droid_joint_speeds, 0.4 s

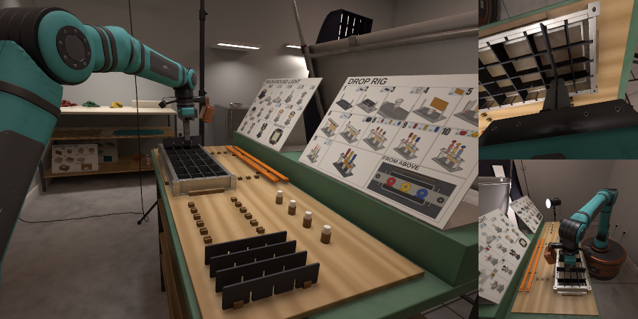R joints -45 26 72 -3 80 56, 675 607 95, 5 -1 -100, 17 98 0, 2. Camera 314 -360 299, 52 81 -27, 85 -53 5

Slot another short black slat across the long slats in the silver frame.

[0.00, 0.00, 0.04, 0.00, -0.04, 0.00, 1.00]
